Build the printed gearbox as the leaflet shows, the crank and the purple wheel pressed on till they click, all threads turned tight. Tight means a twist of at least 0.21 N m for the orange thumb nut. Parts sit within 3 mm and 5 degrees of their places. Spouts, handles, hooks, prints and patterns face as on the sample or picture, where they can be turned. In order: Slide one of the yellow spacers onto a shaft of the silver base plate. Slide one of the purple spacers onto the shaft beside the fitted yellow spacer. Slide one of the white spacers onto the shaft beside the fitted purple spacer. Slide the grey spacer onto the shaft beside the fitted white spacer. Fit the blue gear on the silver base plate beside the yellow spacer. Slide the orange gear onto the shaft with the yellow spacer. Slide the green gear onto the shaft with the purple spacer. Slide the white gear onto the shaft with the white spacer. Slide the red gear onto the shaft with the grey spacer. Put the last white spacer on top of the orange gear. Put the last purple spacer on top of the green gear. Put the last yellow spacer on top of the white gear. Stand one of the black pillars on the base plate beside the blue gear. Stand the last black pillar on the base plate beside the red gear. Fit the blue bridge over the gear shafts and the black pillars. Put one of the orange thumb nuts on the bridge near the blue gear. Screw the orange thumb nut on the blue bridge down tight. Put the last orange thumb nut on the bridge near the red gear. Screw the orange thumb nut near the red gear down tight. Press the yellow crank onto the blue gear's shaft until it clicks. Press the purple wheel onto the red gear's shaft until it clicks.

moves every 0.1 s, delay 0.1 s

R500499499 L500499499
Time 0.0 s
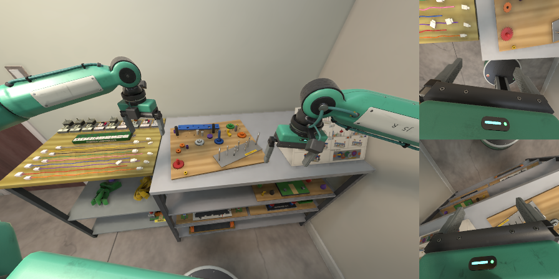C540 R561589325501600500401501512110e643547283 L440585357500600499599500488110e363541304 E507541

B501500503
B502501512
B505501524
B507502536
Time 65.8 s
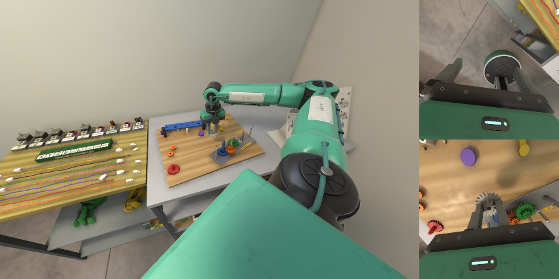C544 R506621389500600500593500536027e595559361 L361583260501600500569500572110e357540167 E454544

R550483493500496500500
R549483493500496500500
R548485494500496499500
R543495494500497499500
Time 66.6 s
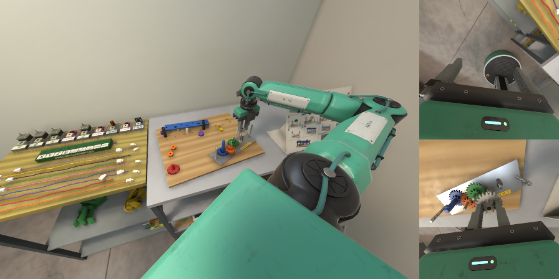C544 R541615385500600500589500545027e621561336 L361583260501600500569500572110e356539168 E454544

R500502499
hold
hold
hold
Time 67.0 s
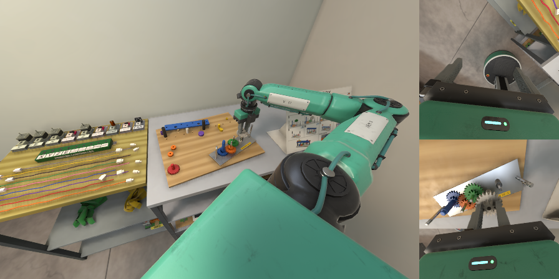C544 R542617385501600500589499545027e621561336 L361583260501600500569500572110e357539167 E454544

hold
R499499499
hold
hold
hold
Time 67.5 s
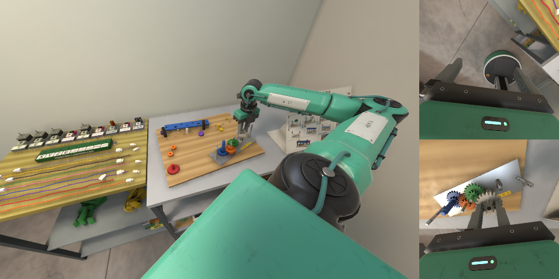C544 R541617385501600500589499545027e621561336 L361583260501600500569500572110e357539167 E454544

R499503498
R499507498
R500508499
R500509499
R500513499
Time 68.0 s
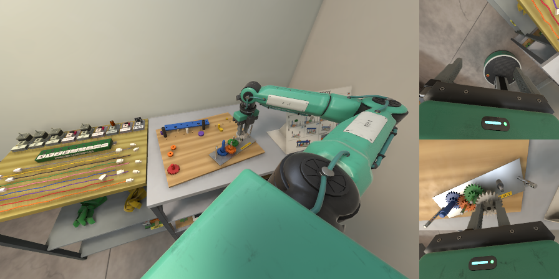C544 R541620385501600500589499545027e621560336 L361583260501600500569500572110e357539167 E454544

R500516499
R500514499
R500510499
R500508499500500500500
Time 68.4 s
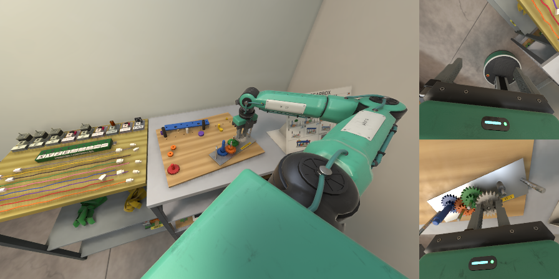C544 R541626385501600500589499545027e620560337 L361583260501600500569500572110e357539167 E454544

R500507499
R500505499
hold
hold
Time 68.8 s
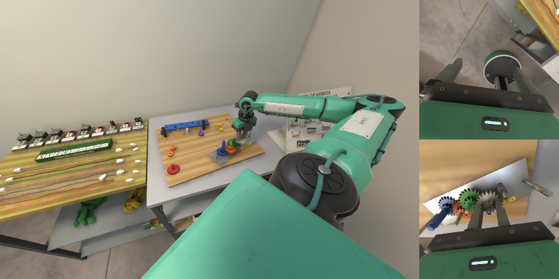C544 R541630384501600500589499545027e620560337 L361583260501600500569500572110e357539167 E454544

hold
R500499499500500500510
hold
hold
hold
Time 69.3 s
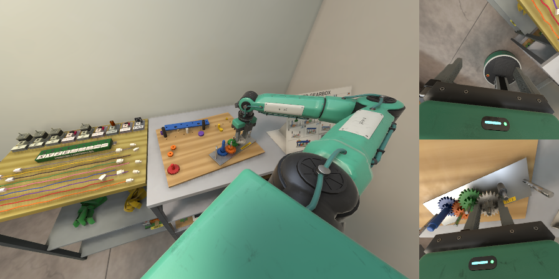C544 R541630385501600500589499545037e620560337 L361583260501600500569500572110e357539167 E454544

R501493499
R501482498
R496471497500500500493
R489462493
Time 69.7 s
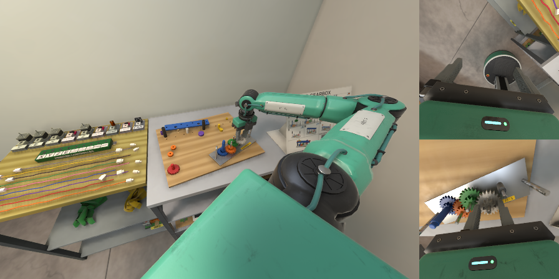C544 R541627384501600500589499545037e620560337 L361583260501600500569500572110e357539167 E454544

R477466488500498500500
R463481481500497500500
R454495477500496500500
R451501476500497500500
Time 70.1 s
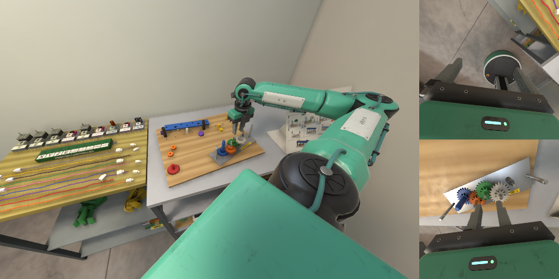C544 R532614380501600500588499547030e616559342 L361583260501600500569500572110e356539168 E454544

R451503476499497500500
R451503476499496500500e460497535
R451502476500496500500e457494533 Le499503501
R451502476500496500500
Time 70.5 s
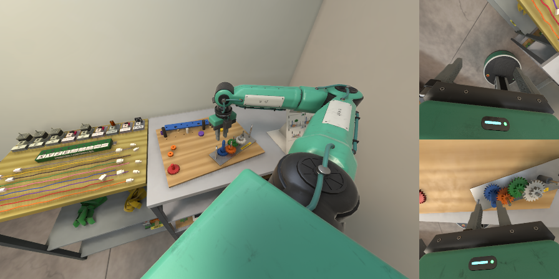C544 R511616370501600499586499552030e602559355 L361584260501600500569500572110e357539167 E454544

R451501476500497501500
R451502475500497501500
R452502476500496500500
R451502476500496500500
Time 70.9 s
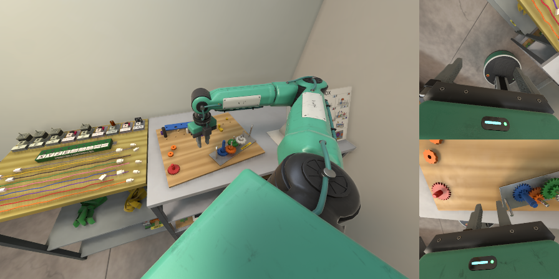C544 R487617359501600500582499557030e576557370 L361583260501600500569500572110e357540167 E454544

R451502476500496501500e440497517
R451502476500497501500
R455507479499497501500
R463516482499497500500
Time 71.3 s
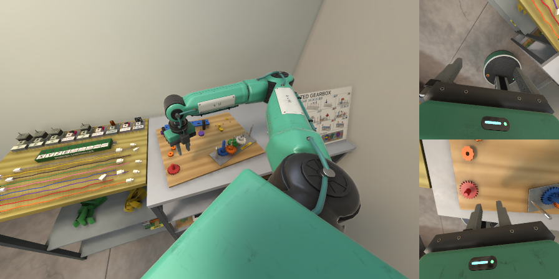C544 R466618350501600500579499561030e552556376 L361583260501600500569500572110e357540167 E454544

R475520487500498500500
R488518493
R498512498
hold
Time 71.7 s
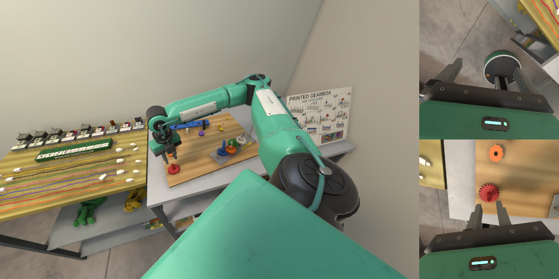C544 R457626345502600500578499563030e543559377 L361583260501600500569499572110e357540167 E454544

hold
hold
hold
hold
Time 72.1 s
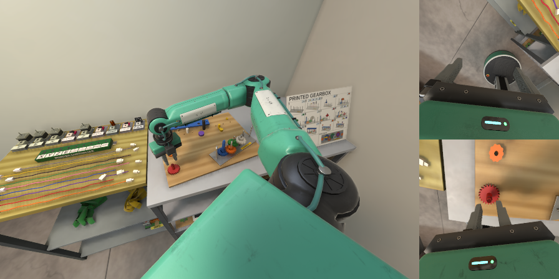C544 R457627345501600500578499563030e543560377 L361583260501600500569499572110e357540167 E454544

hold
R502499500
hold
hold
hold
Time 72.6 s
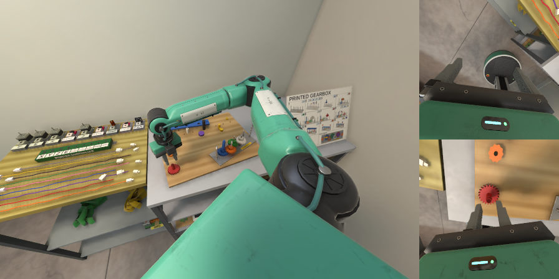C544 R457627345501600500578499563030e544560377 L361583260501600500569499572110e357540167 E454544

R501508500
R501518500
R501524500
R500524500e496508500
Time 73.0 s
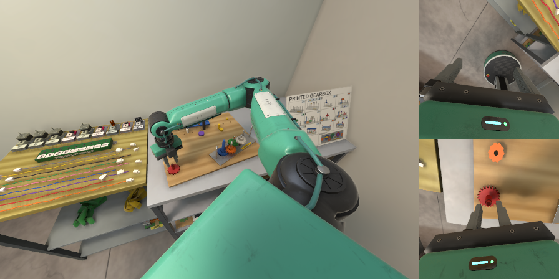C544 R457633346501600500578499563030e543563377 L361583260501600500569499572110e357540167 E454544

R500519499500500501500
R501514499
R501507499
R501502500
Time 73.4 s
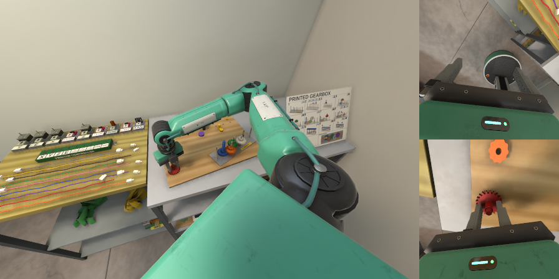C544 R457640346501600500578500563030e543565377 L361584260501600500569499572110e357540167 E454544

hold
R501500500500500500470
hold
hold
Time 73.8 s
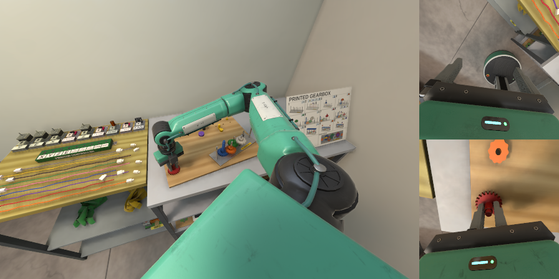C544 R457641346501600500578500563015e543566377 L361584260501600500569499572110e357540167 E454544

hold
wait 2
R501489499
R501476499
R501463499
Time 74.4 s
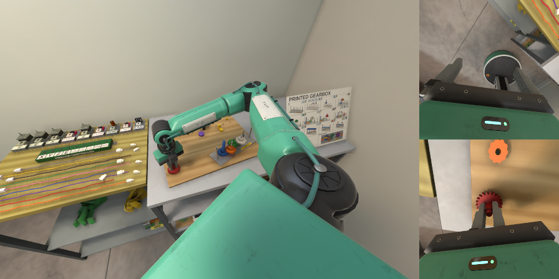C544 R457638346501600500578500563015e543565377 L361584260501600500569499572110e357540167 E454544

R502455500
R506450503e507477499
R514452507
R527465513
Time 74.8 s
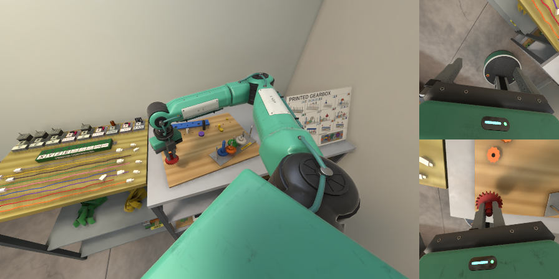C544 R460616347500600500578500563015e548555377 L361584260501600500569499572110e357540167 E454544

R539480520
R546492524500499500500
R548498525
R547500524
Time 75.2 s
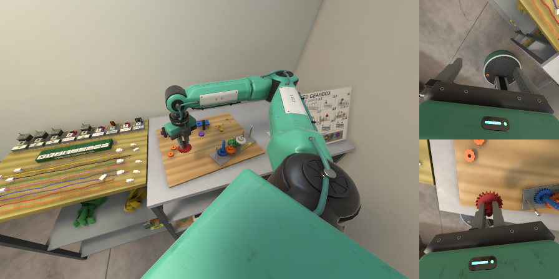C544 R475611355500600499577500563015e563554374 L361584260501600500569499572110e357540167 E454544

R546500524
R546500524
R547499525501499499500
R547499525
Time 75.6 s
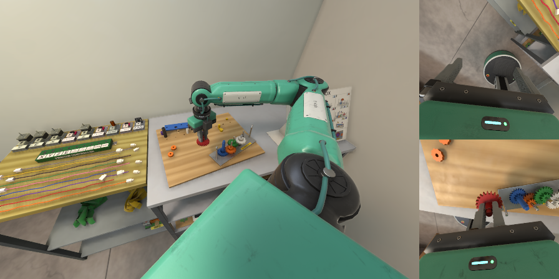C544 R494612366500600499577500564015e585557366 L361584260501600500569499572110e357540167 E454544

R546500524
R546500524500500500500
R546499525
R547499524
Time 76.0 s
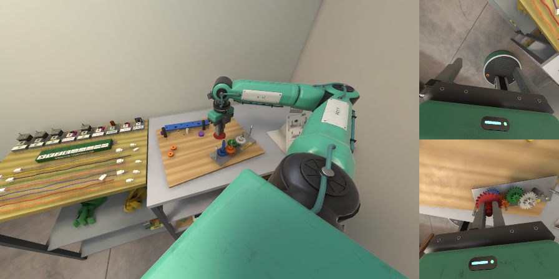C544 R514612377501600499577500564015e602559355 L361584260501600500569499572110e357540167 E454544

R547499524501499500500
R546499524e522506477 Le500499502
R545500524e518507479
R541504522e514505483
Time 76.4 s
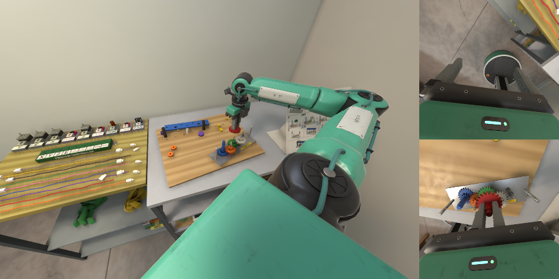C544 R534612387500600500576500565015e614560344 L361583260501600500569500572110e356540167 E454544

R534509518
R521512510
R508512503
R502507500
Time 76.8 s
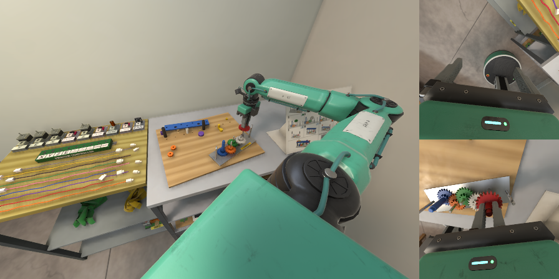C544 R546616394500600500576500565015e619561337 L361583260501600500569500572110e356540167 E454544

hold
hold
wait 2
R499499498
hold
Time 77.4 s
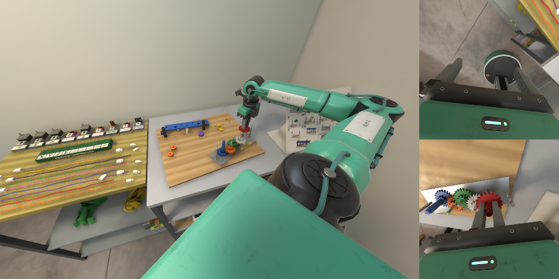C544 R546617394501600500576500565015e620561337 L361583260501600500569500572110e356540167 E454544

R499498498
hold
hold
hold
R500501498500496500500
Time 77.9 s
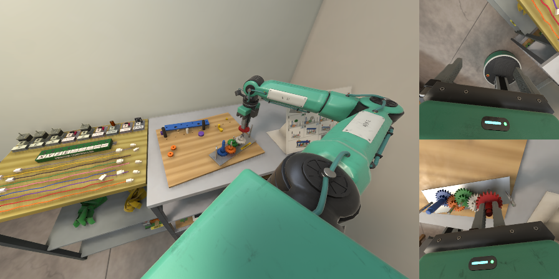C544 R546617394501600500576500565015e620561337 L361583260501600500569500572110e356540167 E454544

R500502498500494500500
R500504499500495500500
R500505499500497500500
R500508499500498500500
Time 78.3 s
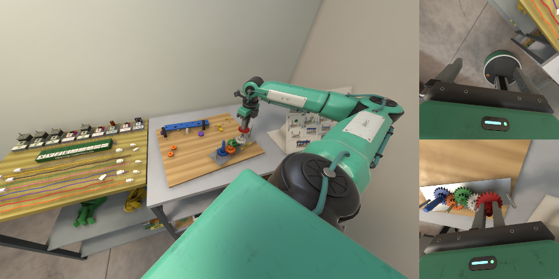C544 R546618394501600500572500569015e620561337 L361583260501600500569500572110e356540167 E454544

R500510498
R500511498
R500510499
R500509499
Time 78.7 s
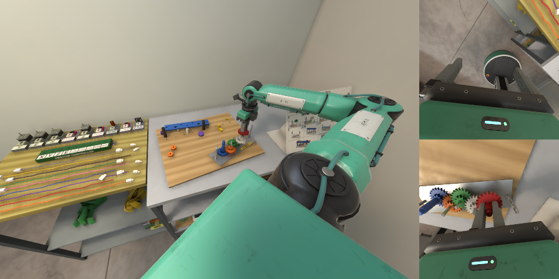C544 R545623394501600500571500571015e619560338 L361583260501600500569500572110e356540167 E454544

R500508499
R500505499
R500502499
hold
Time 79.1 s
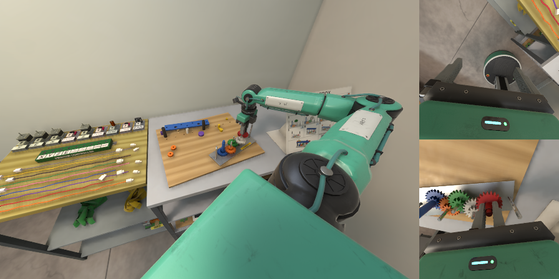C544 R546627394501600499571500571015e619560338 L361583260501600500569500572110e356540167 E454544

hold
R500499499500500500510
R500499499500500500509
hold
hold
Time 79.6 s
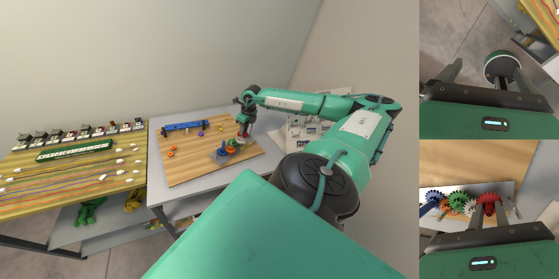C544 R545627394501600499571500571024e619560338 L361583260501600500569500572110e356540167 E454544

R500493498
R500483498
R494476500500500500506
R483474503
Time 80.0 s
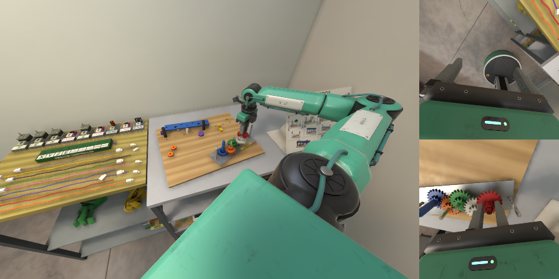C544 R545624394501600500571500571024e619560338 L361583260501600500569500572110e356540167 E454544

R469481507
R458493510
R451502511
R449504510
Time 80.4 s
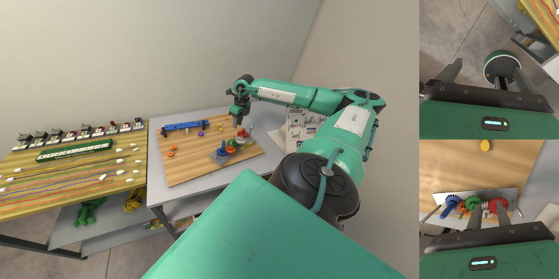C544 R533617397501600499571500571030e612559347 L361583260501600500569500572110e356540167 E454544

R449504510
R449504511e457495531 Le500499501
R449505511500501500500
R449504511
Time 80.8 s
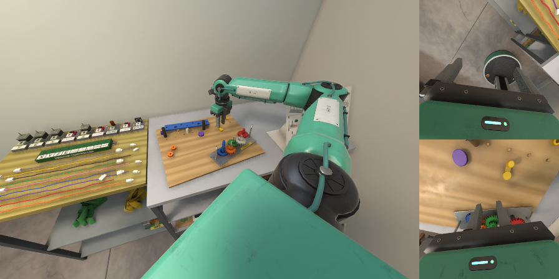C544 R512619402501600499571500571030e595558361 L361583260501600500569500572110e357540167 E454544

R450505511
R450504511
R450504511
R449504511501501501500e449499515
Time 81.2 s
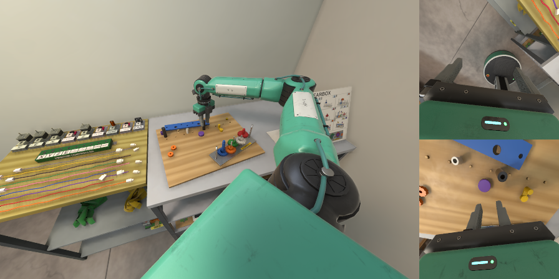C544 R490622407502600499571500570030e575558371 L361584260501600500569500572110e357539167 E454544

R452507510e451499512
R459511509
R471514506
R486514503
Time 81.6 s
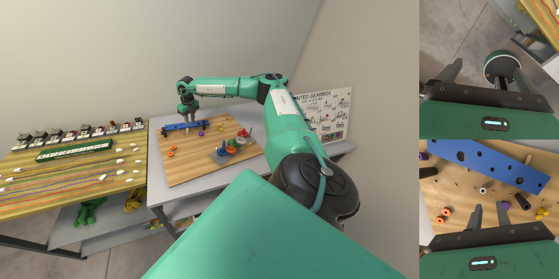C544 R470625412501600499572500569030e555558376 L361584260501600500569500572110e357539167 E454544

R497510500
R501504499
hold
hold
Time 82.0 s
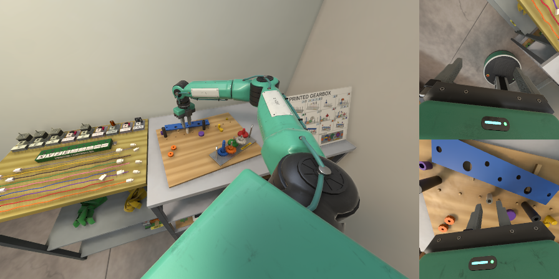C544 R466630412501600500572500569030e551560376 L361583260501600500569500572110e357539167 E454544

hold
hold
hold
R502499500
hold
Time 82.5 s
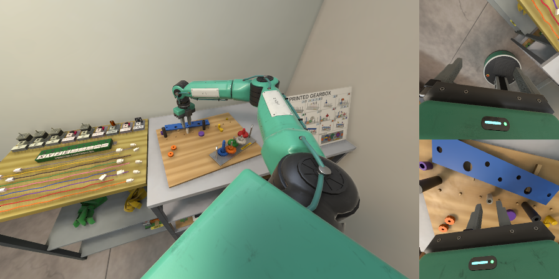C544 R466630412501600500572500569030e551560376 L361584260501600500569500572110e357539167 E454544

hold
hold
R500506499
R500513499
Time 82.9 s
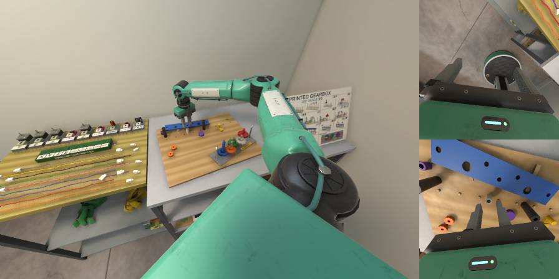C544 R467630413501600500572500569030e551560376 L361583260501600500569500572110e357539167 E454544

R501517499
R501517500
R501515499
R500510499
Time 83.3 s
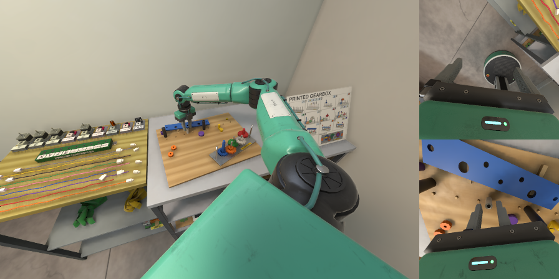C544 R467638413501600500572500569030e550563376 L361583260501600500569500572110e357539167 E454544

R500506499
hold
hold
R501499499500500500470
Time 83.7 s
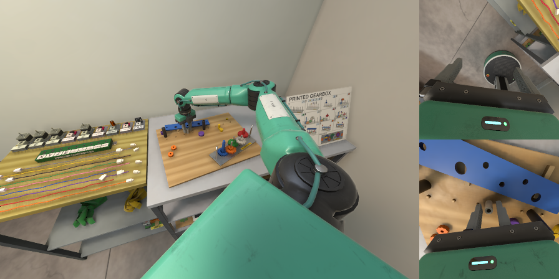C544 R467640413501600500572499569030e550564376 L361584260501600500569500572110e357539167 E454544

hold
hold
hold
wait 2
R501488499
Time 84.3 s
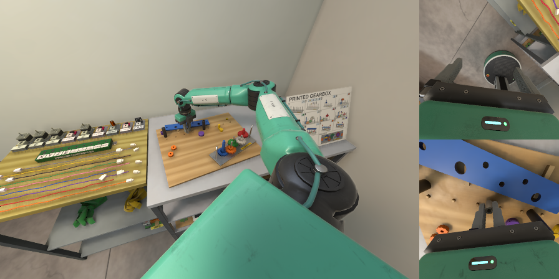C544 R467640413501600500572500569015e550564376 L361584260501600500569500572110e357539167 E454544

R504478497
R517475488500501500500
R531478479
R540480474500501500500
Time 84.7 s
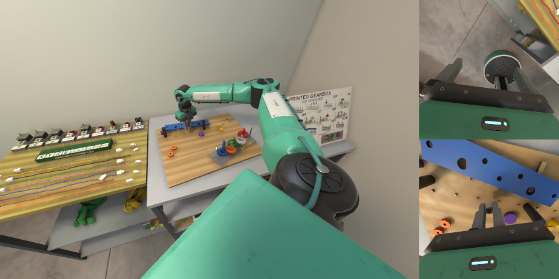C544 R470634411501600500572499569015e555561376 L361584260501600500569499572110e357539167 E454544

R543482472499502500500
R543484471499502500500e545494487
R543485471e544494485 Le499503503
R544485471500502499500e544496481
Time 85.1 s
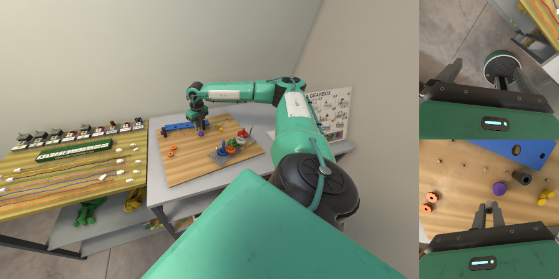C544 R488626398500600500574500567015e579558369 L361584260501600500569500572110e357540167 E454544

R544484471
R543483471499502500500
R543484471499502500500
R544485471
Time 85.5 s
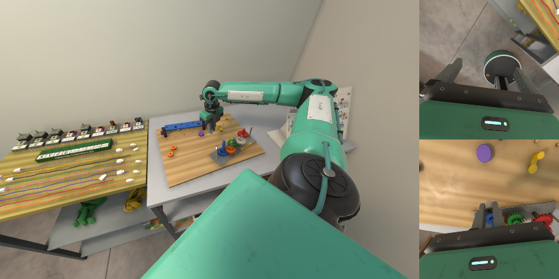C544 R504620388500600500576500565015e594558362 L361583260501600500569500572110e357540167 E454544

R543486472500501499500
R539490474500502499500
R534496477
R521505485
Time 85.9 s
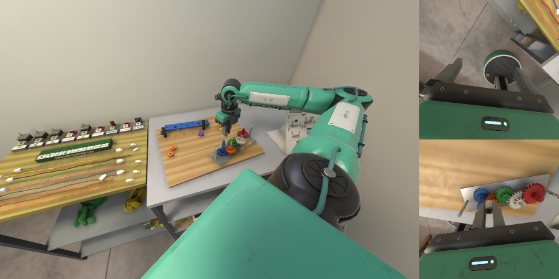C544 R522614377501600500577499564015e610559348 L361583260501600500569500572110e356540167 E454544

R509510493
R502508498
hold
hold
